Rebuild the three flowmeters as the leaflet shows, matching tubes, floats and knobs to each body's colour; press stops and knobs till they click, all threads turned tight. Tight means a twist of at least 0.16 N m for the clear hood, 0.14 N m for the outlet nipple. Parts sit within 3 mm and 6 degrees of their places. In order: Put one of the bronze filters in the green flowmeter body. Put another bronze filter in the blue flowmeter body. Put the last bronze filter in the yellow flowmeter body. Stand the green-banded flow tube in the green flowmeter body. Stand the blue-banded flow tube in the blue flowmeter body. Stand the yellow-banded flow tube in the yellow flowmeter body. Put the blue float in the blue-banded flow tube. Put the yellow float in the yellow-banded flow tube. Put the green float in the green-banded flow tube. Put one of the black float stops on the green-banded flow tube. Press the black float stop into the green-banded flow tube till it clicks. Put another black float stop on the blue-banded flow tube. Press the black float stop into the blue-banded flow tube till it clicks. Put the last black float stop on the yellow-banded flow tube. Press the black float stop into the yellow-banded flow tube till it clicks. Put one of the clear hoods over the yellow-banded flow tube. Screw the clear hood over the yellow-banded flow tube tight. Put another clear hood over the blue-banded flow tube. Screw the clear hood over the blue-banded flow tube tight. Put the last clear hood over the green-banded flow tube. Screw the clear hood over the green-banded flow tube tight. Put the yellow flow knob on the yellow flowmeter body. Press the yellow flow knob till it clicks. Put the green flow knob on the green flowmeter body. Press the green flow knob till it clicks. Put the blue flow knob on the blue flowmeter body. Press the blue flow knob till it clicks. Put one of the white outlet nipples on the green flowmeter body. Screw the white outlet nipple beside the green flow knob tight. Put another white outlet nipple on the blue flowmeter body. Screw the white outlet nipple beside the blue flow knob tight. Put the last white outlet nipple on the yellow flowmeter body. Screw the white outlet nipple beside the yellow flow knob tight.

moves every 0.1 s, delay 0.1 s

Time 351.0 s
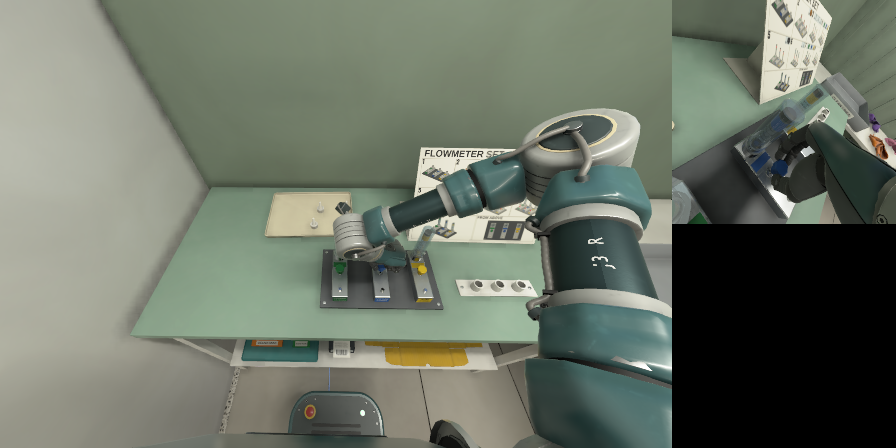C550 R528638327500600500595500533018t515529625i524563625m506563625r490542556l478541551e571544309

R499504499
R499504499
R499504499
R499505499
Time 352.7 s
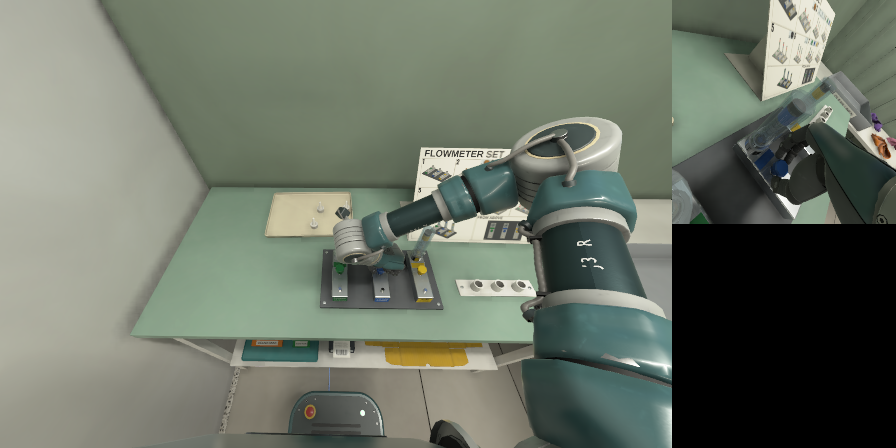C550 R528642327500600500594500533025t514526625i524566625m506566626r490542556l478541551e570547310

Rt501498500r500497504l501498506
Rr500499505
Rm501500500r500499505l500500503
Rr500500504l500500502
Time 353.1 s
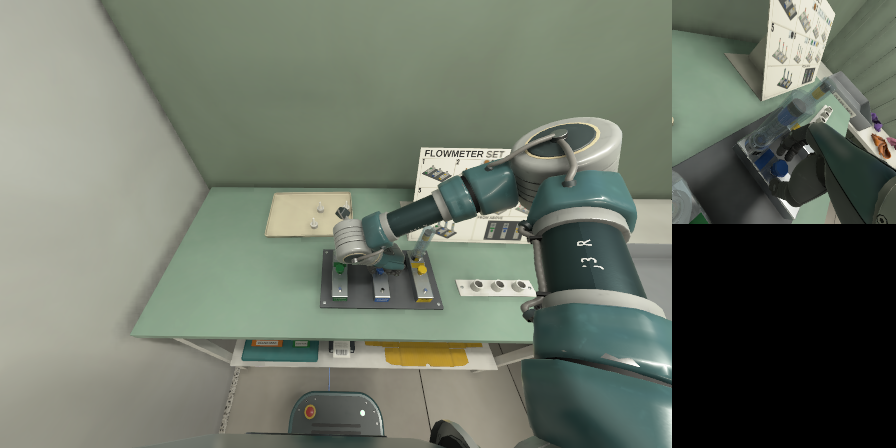C550 R528642327500600500595500533033t515523625i524570625m506571626r490540561l479539556e570547310

Rl500500502
Rr500500502
R499498499r500500501
R499495499
R499491499l501500501
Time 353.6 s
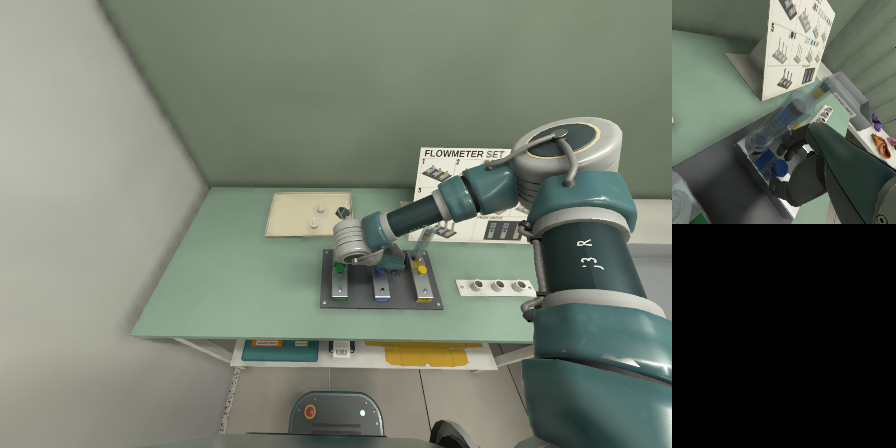C550 R528642327500600500595500533033t515523625i524571625m507571626r490540566l478539559e570547309

R498489498
R495489498
R491492497
R488496496
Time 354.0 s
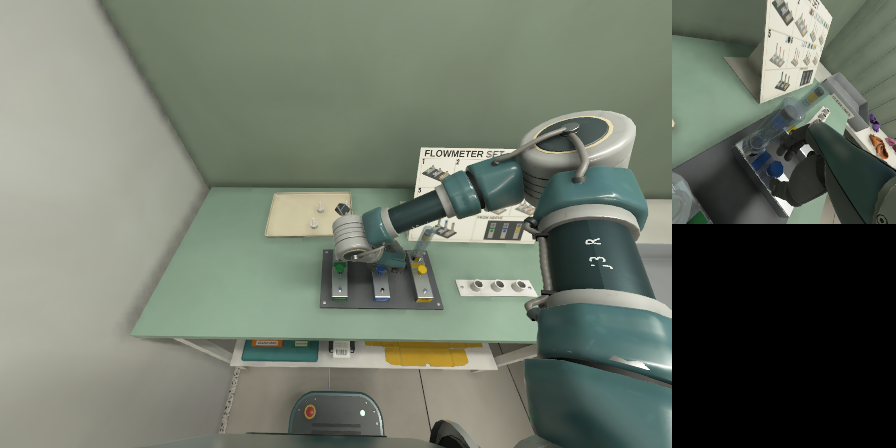C550 R528638326500600500595500533033t515523625i524571625m507571626r490540566l479539560e570544309

R487499495
R489501496
R493503497
R496504498
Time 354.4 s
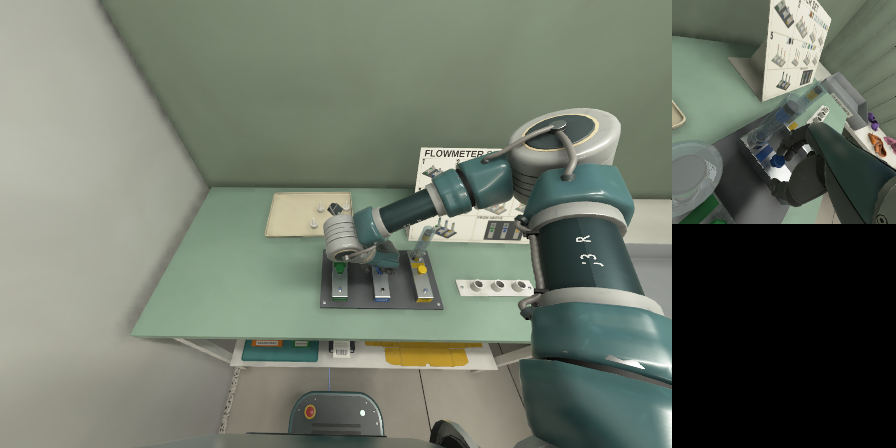C550 R524637325500600500595500533033t515523625i524571625m507571626r490540566l479539560e567545310

R498504499
R499505499
R499506499
R499508499
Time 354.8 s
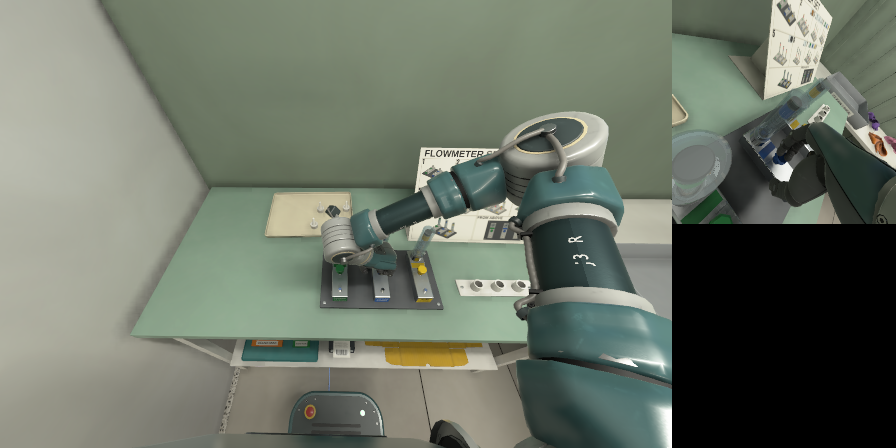C550 R523639325500600501595499533032t515523625i524570625m507570625r490540566l479539560e566546311

R499510499i499501501
R499511498499500501500
R498511498m500502501
R498512498i500502501
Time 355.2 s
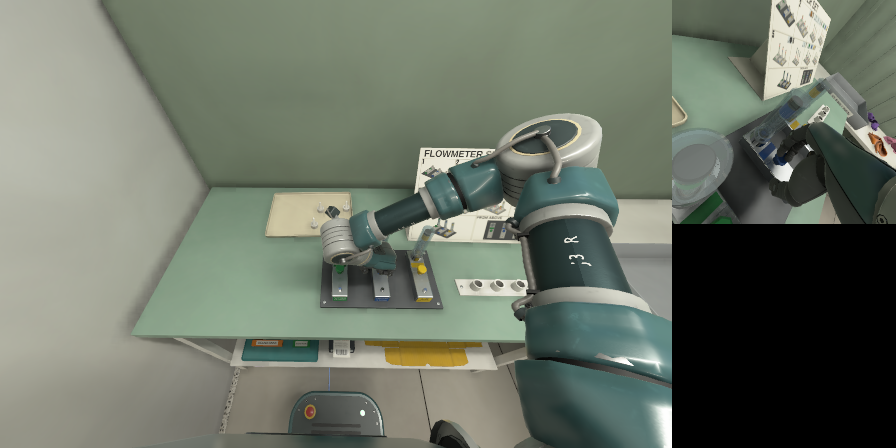C550 R523639326501600502595498532032t515523625i523569625m506569624r490540566l479539560e565547312

hold
Ri501503501m500503502
hold
hold
R499508497i501503502m501504503
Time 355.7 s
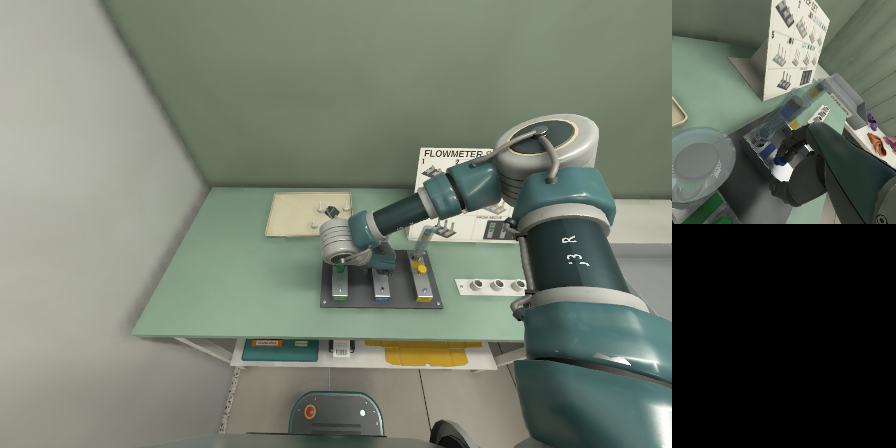C550 R523639326502600502595497532032t515523625i523570625m506570624r490540566l479539560e565547313

R499505497i501504502
R499502498
R499499498
R499497498m500503501
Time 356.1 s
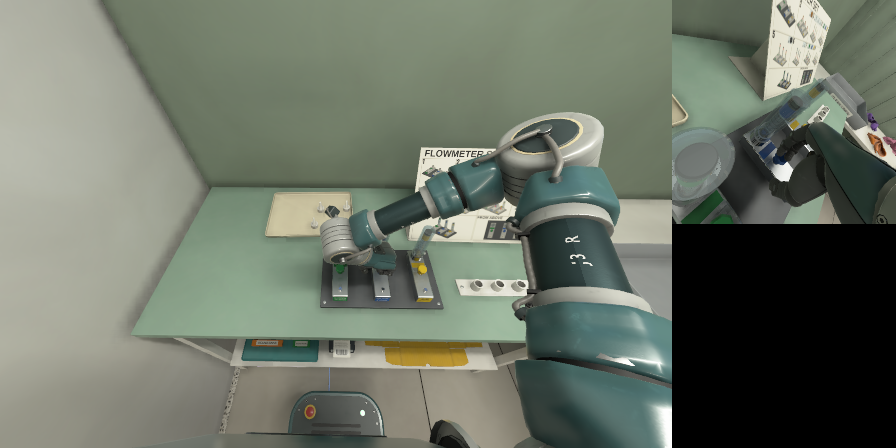C550 R523639325501600501595499533033t515523625i524571626m507571626r490540566l479539560e565546312

R499495498t500499500i500502500m500504501
R499490498t500498500i500500499m500503500
R499485499m500500499e503487497
R498476499
